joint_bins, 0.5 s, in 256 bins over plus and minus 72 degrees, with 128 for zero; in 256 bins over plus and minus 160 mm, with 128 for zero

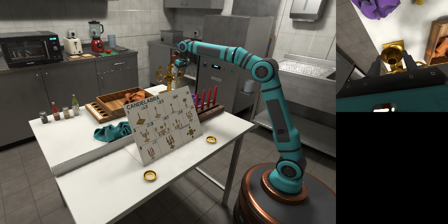R joints 4 23 65 -2 80 10, 933 -63 205, 20 -5 -98, 24 97 0, 55. Base. Camera 130 1169 663, 52 -71 -47, -80 -60 2

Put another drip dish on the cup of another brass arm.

128 128 128 128 128 128 181 128 128 128
